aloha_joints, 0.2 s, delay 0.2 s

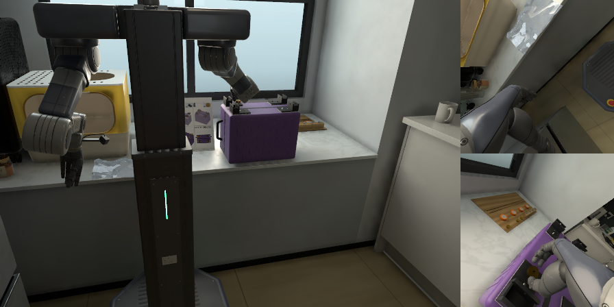R joints 38 60 -50 58 6 -95 79, 599 -458 970, 3 0 -100, 16 -99 1, 28, tips 15 25 124, 24 68 125, 6 68 125, -10 42 58, -22 40 53. L joints -13 -57 17 129 0 -63 -1, 127 305 812, -44 26 -86, -90 -4 44, 96, tips 15 12 123, 21 -106 124, 4 -106 125, -13 -107 122, -28 -104 102. Torso joints 637. Base. Camera -968 48 1392, 87 -26 -41, -27 -96 3
[-0.227, -0.999, 0.300, 2.254, 0.003, -1.099, -0.022, 1.00, 0.015, 0.012, 0.123, 0.021, -0.106, 0.124, 0.004, -0.106, 0.125, -0.013, -0.107, 0.122, -0.028, -0.104, 0.102, 0.668, 1.055, -0.876, 1.018, 0.104, -1.662, 1.381, 0.29, 0.015, 0.025, 0.124, 0.024, 0.068, 0.125, 0.006, 0.068, 0.125, -0.010, 0.042, 0.058, -0.022, 0.040, 0.053, 0.637, 0.000, 0.000, 0.000]

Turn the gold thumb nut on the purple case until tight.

[-0.228, -0.997, 0.300, 2.253, 0.003, -1.100, -0.022, 1.00, 0.015, 0.012, 0.123, 0.021, -0.106, 0.124, 0.004, -0.106, 0.125, -0.013, -0.107, 0.122, -0.028, -0.104, 0.102, 0.926, 0.960, -0.937, 1.244, 0.376, -1.317, 0.673, 0.29, 0.014, 0.026, 0.124, 0.024, 0.068, 0.125, 0.006, 0.068, 0.125, -0.010, 0.042, 0.062, -0.021, 0.039, 0.056, 0.637, 0.000, 0.000, 0.000]
